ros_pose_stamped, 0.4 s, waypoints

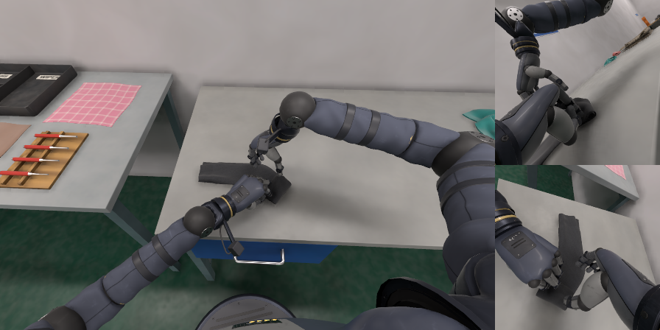R 478 -149 883, -22 -17 -96, 75 60 -28, 68, tips 15 6 124, 21 89 125, 4 89 125, -12 88 122, -27 89 109. L 425 -142 826, 30 -60 -74, -33 66 -67, 0, tips 21 -44 80, 17 -48 125, 6 -43 74, -10 -40 66, -22 -38 60. Base. Head -12 52. Camera 124 -16 1374, 60 -13 -79, -21 -98 0
right_pose: {position: {x: 0.4783, y: -0.1495, z: 0.8829}, orientation: {x: -0.430, y: -0.892, z: 0.128, w: 0.061}}
right_gripper: {position: 0.0679}
right_thumb: {thumb_x: 0.0151, thumb_y: 0.0057, thumb_z: 0.1242}
right_index: {index_x: 0.0210, index_y: 0.0885, index_z: 0.1254}
right_middle: {middle_x: 0.0040, middle_y: 0.0887, middle_z: 0.1254}
right_ring: {ring_x: -0.0123, ring_y: 0.0883, ring_z: 0.1220}
right_little: {little_x: -0.0270, little_y: 0.0891, little_z: 0.1092}
left_pose: {position: {x: 0.4249, y: -0.1416, z: 0.8261}, orientation: {x: -0.215, y: 0.908, z: -0.351, w: 0.081}}
left_gripper: {position: 0.0000}
left_thumb: {thumb_x: 0.0213, thumb_y: -0.0443, thumb_z: 0.0803}
left_index: {index_x: 0.0171, index_y: -0.0481, index_z: 0.1246}
left_middle: {middle_x: 0.0059, middle_y: -0.0434, middle_z: 0.0742}
left_ring: {ring_x: -0.0101, ring_y: -0.0401, ring_z: 0.0661}
left_little: {little_x: -0.0220, little_y: -0.0385, little_z: 0.0595}
base: {forward: 0.0000, left: 0.0000, turn_left: 0.000}
head: {pan: -0.209, tilt: 0.907}

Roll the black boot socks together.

right_pose: {position: {x: 0.4614, y: -0.1627, z: 0.8830}, orientation: {x: -0.423, y: -0.906, z: 0.010, w: 0.009}}
right_gripper: {position: 0.0698}
right_thumb: {thumb_x: 0.0152, thumb_y: 0.0046, thumb_z: 0.1242}
right_index: {index_x: 0.0210, index_y: 0.0893, index_z: 0.1254}
right_middle: {middle_x: 0.0041, middle_y: 0.0895, middle_z: 0.1254}
right_ring: {ring_x: -0.0123, ring_y: 0.0904, ring_z: 0.1220}
right_little: {little_x: -0.0275, little_y: 0.0912, little_z: 0.1084}
left_pose: {position: {x: 0.4251, y: -0.1414, z: 0.8259}, orientation: {x: -0.215, y: 0.908, z: -0.351, w: 0.081}}
left_thumb: {thumb_x: 0.0213, thumb_y: -0.0449, thumb_z: 0.0805}
left_index: {index_x: 0.0170, index_y: -0.0479, index_z: 0.1248}
left_middle: {middle_x: 0.0058, middle_y: -0.0434, middle_z: 0.0741}
left_ring: {ring_x: -0.0100, ring_y: -0.0401, ring_z: 0.0660}
left_little: {little_x: -0.0226, little_y: -0.0382, little_z: 0.0601}
base: {forward: 0.0000, left: 0.0000, turn_left: 0.001}
head: {pan: -0.207, tilt: 0.906}
